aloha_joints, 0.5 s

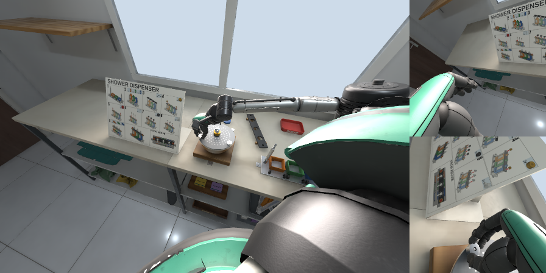R joints 69 76 -86 120 48 -50 51, 456 -262 111, 0 0 -100, 99 14 0, 13, tips 15 32 124, 24 59 126, 6 61 125, -10 43 56, -22 42 51. L joints 89 66 -52 132 79 -100 60, 381 196 391, 0 0 -100, -100 0 0, 96, tips 15 12 123, 21 -106 124, 4 -106 125, -13 -107 122, -28 -104 102. Torso joints 357. Base. Head -32 45. Camera 82 -44 555, 58 -37 -72, -53 -85 2
[1.551, 1.151, -0.914, 2.312, 1.377, -1.751, 1.053, 1.00, 0.015, 0.012, 0.123, 0.021, -0.106, 0.124, 0.004, -0.106, 0.125, -0.013, -0.107, 0.122, -0.028, -0.104, 0.102, 1.212, 1.331, -1.507, 2.100, 0.832, -0.874, 0.885, 0.13, 0.015, 0.032, 0.124, 0.024, 0.059, 0.126, 0.006, 0.061, 0.125, -0.010, 0.043, 0.056, -0.022, 0.042, 0.051, 0.357, 0.000, 0.000, 0.000, -0.557, 0.785]

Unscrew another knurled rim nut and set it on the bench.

[1.553, 1.148, -0.914, 2.311, 1.377, -1.754, 1.055, 1.00, 0.015, 0.012, 0.123, 0.021, -0.106, 0.124, 0.004, -0.106, 0.125, -0.013, -0.107, 0.122, -0.028, -0.104, 0.102, 1.312, 1.311, -1.574, 1.834, 1.769, -0.742, -0.574, 0.00, 0.017, 0.049, 0.118, 0.022, 0.047, 0.121, 0.006, 0.051, 0.121, -0.010, 0.043, 0.056, -0.022, 0.042, 0.051, 0.357, 0.000, 0.000, 0.000, -0.557, 0.784]
